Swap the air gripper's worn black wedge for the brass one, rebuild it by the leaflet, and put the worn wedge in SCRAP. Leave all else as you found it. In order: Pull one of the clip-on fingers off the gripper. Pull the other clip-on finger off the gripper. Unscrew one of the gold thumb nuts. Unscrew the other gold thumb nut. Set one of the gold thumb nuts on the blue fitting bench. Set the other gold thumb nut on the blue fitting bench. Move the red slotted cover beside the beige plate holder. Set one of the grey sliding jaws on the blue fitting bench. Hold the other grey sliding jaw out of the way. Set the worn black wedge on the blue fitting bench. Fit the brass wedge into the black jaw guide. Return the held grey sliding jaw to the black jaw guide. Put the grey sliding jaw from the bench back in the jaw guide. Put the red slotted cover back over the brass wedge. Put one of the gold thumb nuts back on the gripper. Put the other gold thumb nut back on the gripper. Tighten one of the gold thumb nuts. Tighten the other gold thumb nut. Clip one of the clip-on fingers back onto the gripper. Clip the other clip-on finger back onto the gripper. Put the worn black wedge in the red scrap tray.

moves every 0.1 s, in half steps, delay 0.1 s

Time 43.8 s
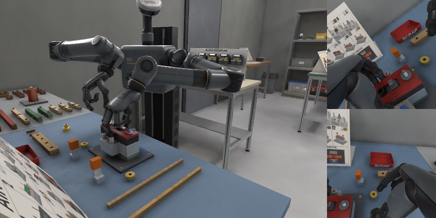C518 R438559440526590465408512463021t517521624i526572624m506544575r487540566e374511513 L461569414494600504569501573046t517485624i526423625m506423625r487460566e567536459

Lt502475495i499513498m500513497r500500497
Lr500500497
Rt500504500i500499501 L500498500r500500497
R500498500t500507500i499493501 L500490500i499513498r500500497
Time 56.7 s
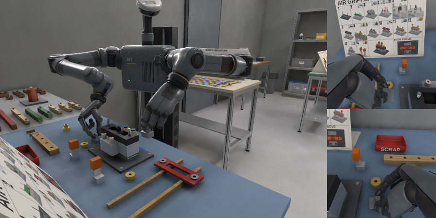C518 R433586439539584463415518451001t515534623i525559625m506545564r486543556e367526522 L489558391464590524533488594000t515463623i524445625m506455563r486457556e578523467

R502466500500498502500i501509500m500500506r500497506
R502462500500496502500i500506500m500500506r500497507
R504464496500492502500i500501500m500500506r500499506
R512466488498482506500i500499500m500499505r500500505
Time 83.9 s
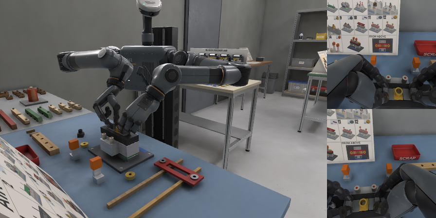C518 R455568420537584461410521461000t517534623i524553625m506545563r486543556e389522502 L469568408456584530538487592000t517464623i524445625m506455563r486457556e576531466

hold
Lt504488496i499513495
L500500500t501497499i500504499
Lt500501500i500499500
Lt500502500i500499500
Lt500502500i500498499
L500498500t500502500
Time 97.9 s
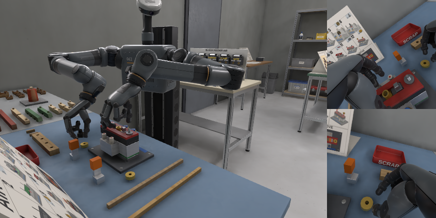C518 R422585431524593471416505446008t517529623i525563625m506544575r487540567e368524520 L461564414494600506569500572063t516503624i528403625m506444607r487459566e566533458

Lt500507498
Lt500503499m500502493
Lm500501494
Lm500500495
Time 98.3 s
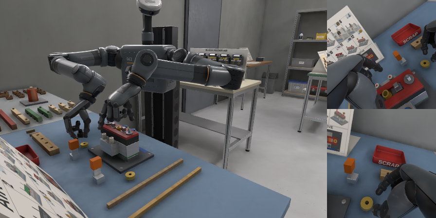C518 R422585431524593471416505446008t517529623i525563625m506544575r487540567e368524520 L461564414494600506569500572071t517513622i529395623m506456579r487459566e566533458

hold
hold
Rt500498500i500502500 L507494486502496502500t500493502i500505502
R500500498500500498500t500492500i501508500 L517488467506494506500t500487502i499512502
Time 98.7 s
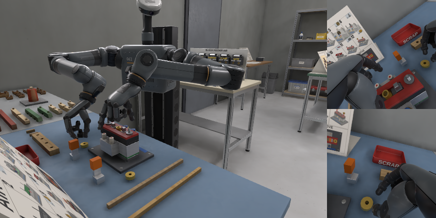C518 R422585431524593471416505446008t517529623i525563625m506544575r487540567e368524520 L462564413494600506569500572071t517513622i529395623m506456575r487459566e566533458

Rt500492500i501508500 L528480445508490508500t500483501i499516501
L535476429510488510500t500487500
Ri500503500 L535478431510488512500t500490499i499508499
L532488441510490510500t500495500e500494498
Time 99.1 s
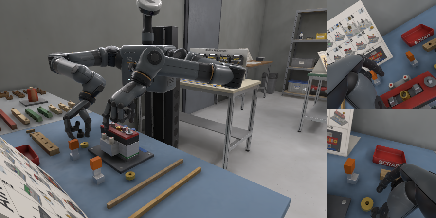C518 R422585431524593471416505446020t517521623i526571625m506544575r487540567e368524520 L467560401487598512563499578045t517495623i527411625m506456575r487459566e567531458

L528512447508490508500t500495500e498502498
L526538447508490508500t500499500i500503500e498512500
L528562445508490508500
L532574441508490510500
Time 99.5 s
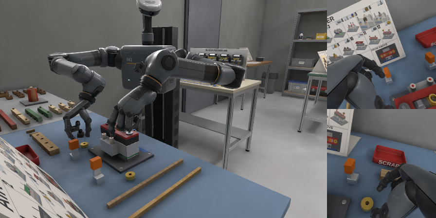C518 R422585431524593471416505446020t517521623i526572625m506544575r487540567e368525520 L473564389480596518557497582038t517491623i527415625m506456575r487459566e566534457

L530578443508490510500
L528572445506490508500
L522556457504492506500
L515538471504494504500
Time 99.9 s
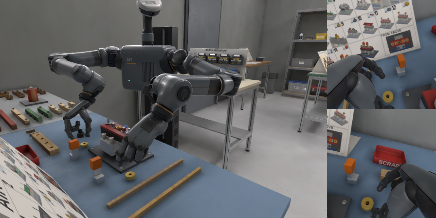C518 R422585431524593471416505446020t517521623i526572625m506544575r487540567e368525520 L479580377472593522552495585038t517491623i527416625m506456575r487459566e562541457

L508518488
L502504496
hold
hold
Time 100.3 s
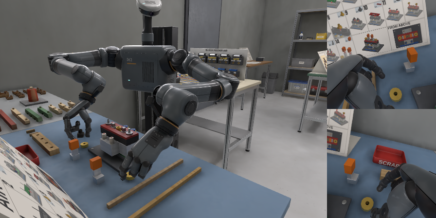C518 R422585431524593471416505446020t517521623i526572625m506544575r487540567e368525520 L481584374471593523550494586038t517491623i527416625m506456575r487459566e561542456

hold
hold
R512498492500498500500 L494502506500500502500t500495500i500506500
R521500483 L488508512t500490500i499511500
R519510485 L487516515t500497500i500504500
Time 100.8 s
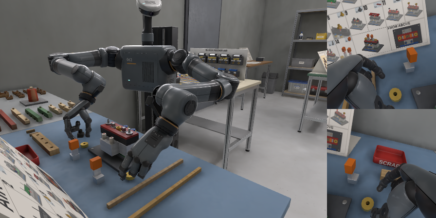C518 R424585430525593471417505445020t517521623i526572625m506544575r487540567e370525518 L480584375470593523550495586035t517489623i527419625m506456575r487459566e561542457

R510522492 L489524514t500490500i499510499m500500498r500500498
R502528498 L490526510t499500500i500503500m500500501r500500501
R500526500 L496522504t500498500m500500501r500500501
R500516500 L500512500t500499500i500502500m500500501r500500501
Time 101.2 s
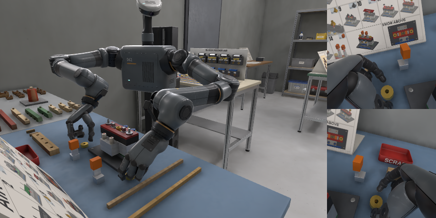C518 R425589428525593472417505445020t517521623i526572625m506544575r487540567e371528517 L477589377470592523550495586023t517482623i526428625m506456574r487460566e561544457

Lt501489499i499511498m500500498r500500498
Lt500499500i500501500m500500499r500501500
Lt499500500i500496500
Rt500503500i500497500 Lt499500500i500498501m500500501r500500501
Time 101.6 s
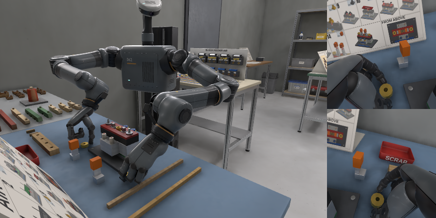C518 R426591428525593471417505445020t517521623i526572625m506544575r487540567e371528517 L478590377470592523550495586017t517478623i525433624m506456574r487460566e561545458

R500500502t500505500i500495500 L500498502498498500500t500497501i500503501
R500498502500502502500 Lt500496500i499503500
R500498502t500504500i500495500 Lt500495500i499505500
Rt500503500i500495500 Lt500495500i499505500
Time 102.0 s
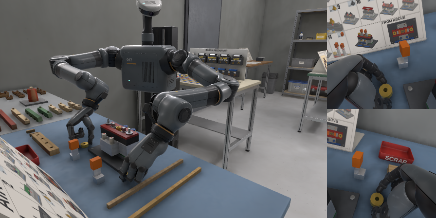C518 R425590428524593471416505446014t517525623i525568625m506544575r487540567e371528516 L478590377470593522550496587015t517476624i525433625m506456575r487460567e562545458

Rt500503500i500495500
Rt500501500i500497499 Lt500501500i500501500
Rt500508498i499491497m500500498r500500498 Lt501494499i500506498m500500499r500500499
Rt501514496i499486495m500500497r500500497 Lt501488497i499513496m500500497r500500497
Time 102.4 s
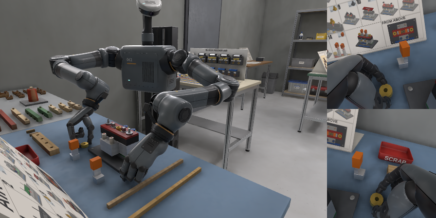C518 R425590428524593471416505446012t517526624i525565625m506544575r487540567e371528516 L478590377470593522550496587012t516474624i525435625m506456575r487460567e562545458

Rt502516496i499485495 Lt502483495i499516494
Rt503516496i499484495m500500497r500500497 Lm500500497r500500497
Rm500500497r500500497 Lt503483495i499516494m500500497r500500497
Rm500500497 Lm500500497r500500497
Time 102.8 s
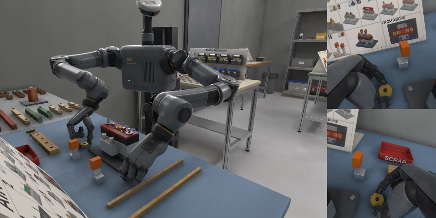C518 R426591428524593471416505446009t516528623i525564625m506544571r487540563e371528516 L478590377470593522550495587009t515472623i525437625m506456571r487460563e562545458

R500498500m500500497r500500497 L500496500m500500497r500500497
R502482500 L500480502m500500497r500500497
R508460500m500500497r500500497 L500460506
R520436501500502500500 L497436522t505483496m500500497r500499498
